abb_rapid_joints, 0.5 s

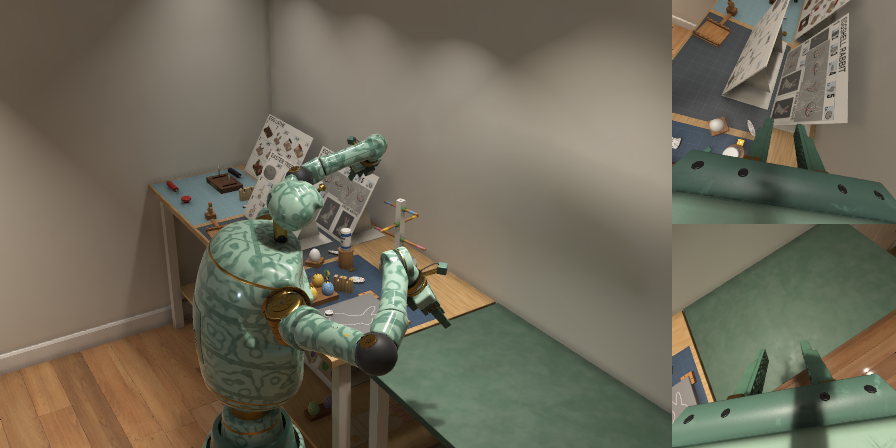R joints 122 64 -83 132 113 -108 104, 486 -254 312, 61 -1 -79, -2 -100 -1, 46. L joints 125 67 -97 64 104 -143 -25, 469 695 331, -17 64 -75, 91 39 13, 30. Torso joints 247. Base. Camera -105 -1832 1368, 18 89 -43, 98 -19 0
T_ROB_R: MoveAbsJ [122.4,63.7,-83.2,132.2,113.4,-108.3,103.9], vmax, fine, tool0;
T_ROB_R: g_MoveTo 45.7;
T_ROB_L: MoveAbsJ [125.2,67.1,-96.9,64.2,104.1,-143.3,-25.4], vmax, fine, tool0;
T_ROB_L: g_MoveTo 29.6;
Set_torso [246.8];
Set_base [0.0,0.0,0.0];

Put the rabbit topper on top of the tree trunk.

T_ROB_R: MoveAbsJ [122.3,63.7,-83.2,132.1,113.3,-108.2,103.8], vmax, fine, tool0;
T_ROB_L: MoveAbsJ [125.2,66.9,-96.9,64.0,104.1,-143.3,-25.5], vmax, fine, tool0;
Set_base [-59.9,98.6,6.4];
